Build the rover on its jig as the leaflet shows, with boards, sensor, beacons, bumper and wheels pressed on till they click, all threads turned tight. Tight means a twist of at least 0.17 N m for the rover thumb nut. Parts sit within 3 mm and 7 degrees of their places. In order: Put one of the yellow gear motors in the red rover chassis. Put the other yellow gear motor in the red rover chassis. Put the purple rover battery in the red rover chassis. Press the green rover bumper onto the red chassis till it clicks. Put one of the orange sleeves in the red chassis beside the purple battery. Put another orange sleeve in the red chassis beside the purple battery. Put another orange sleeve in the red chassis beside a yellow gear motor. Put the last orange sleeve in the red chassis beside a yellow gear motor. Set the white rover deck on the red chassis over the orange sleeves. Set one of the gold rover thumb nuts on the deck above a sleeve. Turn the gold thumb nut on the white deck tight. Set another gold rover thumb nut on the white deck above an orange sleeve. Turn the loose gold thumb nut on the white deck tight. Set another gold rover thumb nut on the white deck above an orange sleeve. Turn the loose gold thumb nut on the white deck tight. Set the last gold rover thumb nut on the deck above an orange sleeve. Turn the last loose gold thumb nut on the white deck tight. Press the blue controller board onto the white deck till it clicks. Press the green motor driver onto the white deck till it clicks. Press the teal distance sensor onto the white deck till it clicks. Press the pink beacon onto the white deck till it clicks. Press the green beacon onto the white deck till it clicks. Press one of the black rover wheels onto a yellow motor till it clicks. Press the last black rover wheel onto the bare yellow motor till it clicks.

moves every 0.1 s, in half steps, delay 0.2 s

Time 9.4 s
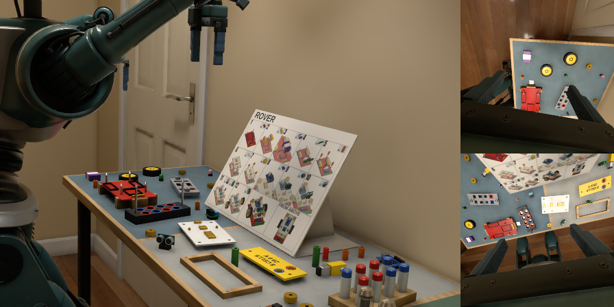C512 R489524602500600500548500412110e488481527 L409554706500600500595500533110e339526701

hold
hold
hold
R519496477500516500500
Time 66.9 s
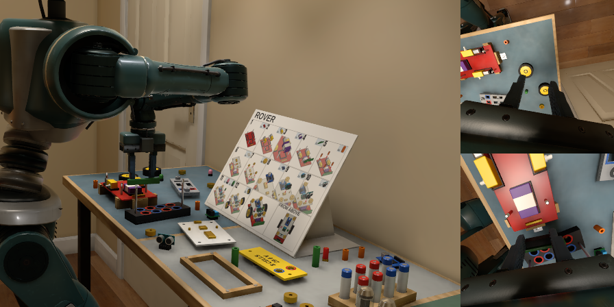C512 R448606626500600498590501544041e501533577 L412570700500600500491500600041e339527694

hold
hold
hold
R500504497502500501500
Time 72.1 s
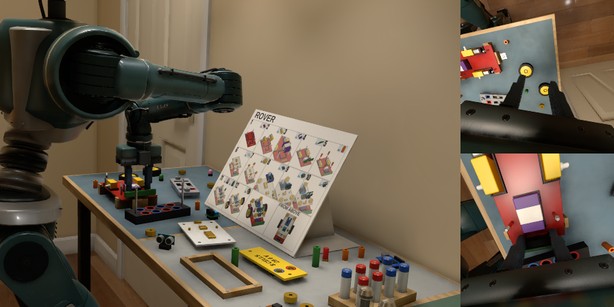C512 R446613627500600501587500549041e499538578 L412570700500600500491500600041e339527694

R496506505
R498506506
R501506506
R502504504
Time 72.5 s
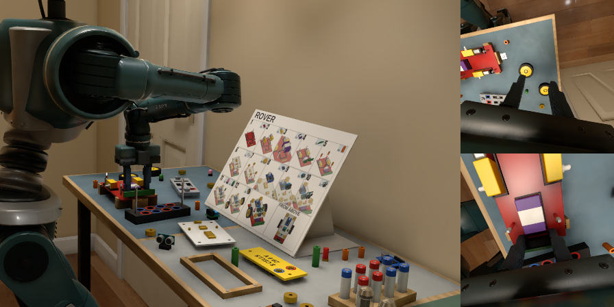C512 R445613628500600500587500549041e499538579 L412570700500600500491500600041e339527694

R501500498
R500502497
R498506499
R500508500
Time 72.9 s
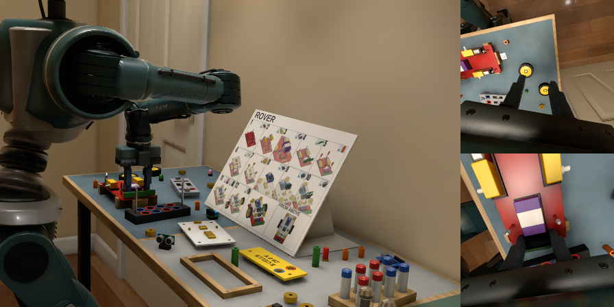C512 R445614628499600501587500549041e499538579 L412570700500600500491500600041e339528694

R500508500499500502500
hold
hold
hold
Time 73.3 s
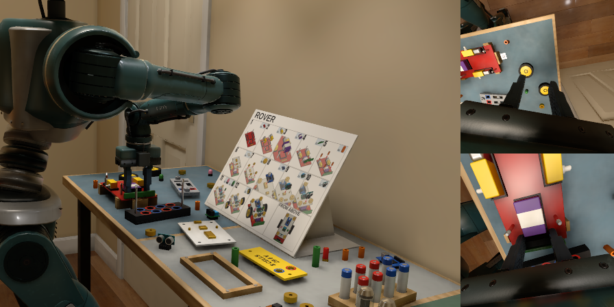C512 R445615628499600500587501549041e499538579 L412570700500600500491500600041e339527694

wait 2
R500506500
R501506498
R500506497
R498506499
hold
R500506500
R499506502
hold
R503506500
hold
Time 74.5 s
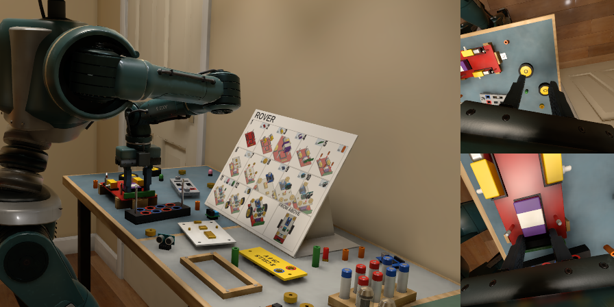C512 R445615628499600500587501549041e498539579 L412570700500600500491500600041e339527694

hold
hold
R504506495
R502506494
R498506496
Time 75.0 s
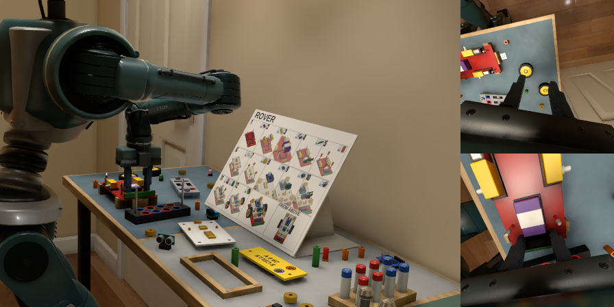C512 R445615628499600500587501549041e499539579 L412570700500600500491500600041e339527694

hold
R497506495
R495506496
R494506498
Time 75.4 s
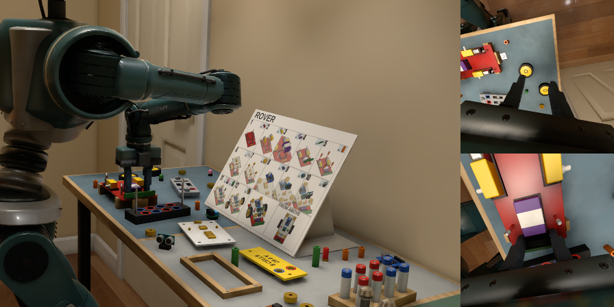C512 R445615628499600500587501549041e499538579 L412570700500600500491500600041e339527694

R494506501
hold
R495506503
R495506506
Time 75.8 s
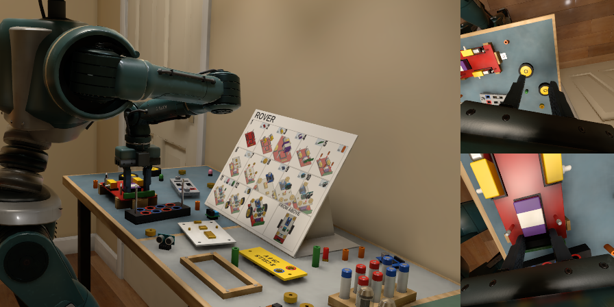C512 R445615628500600500587500549041e498538579 L412570700500600500491500600041e339527694

hold
R499506504
R501506506
R503506505
